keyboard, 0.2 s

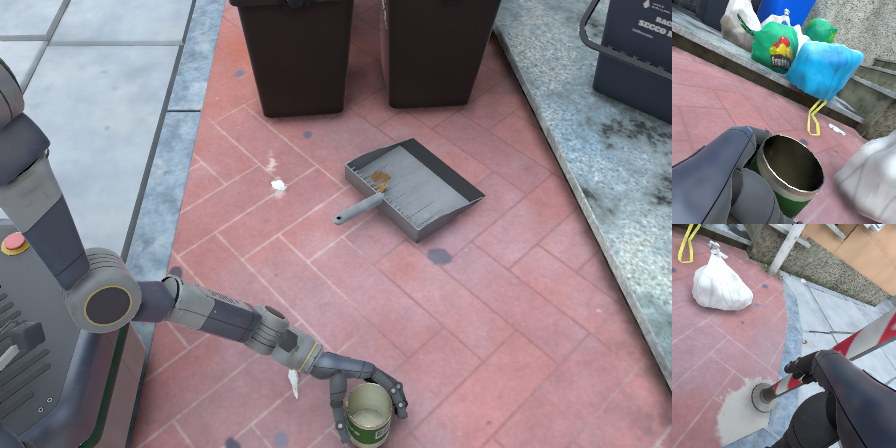R -330 730 176, 0 100 0, 70 0 -71, 96, tips 15 -12 123, 21 106 124, 4 106 125, -13 107 122, -28 104 102. L 47 975 353, 36 40 -84, -93 7 -37, 85, tips 15 4 124, 22 -97 125, 4 -97 125, -12 -97 122, -27 -97 106. Camera 1040, -1 79 62, 100 1 0

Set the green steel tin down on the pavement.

L> a1 r4 w2 z11 thumb -1 8 -1 index 0 -6 0 middle 0 -8 0 ring 0 -9 0 little -1 -6 -3
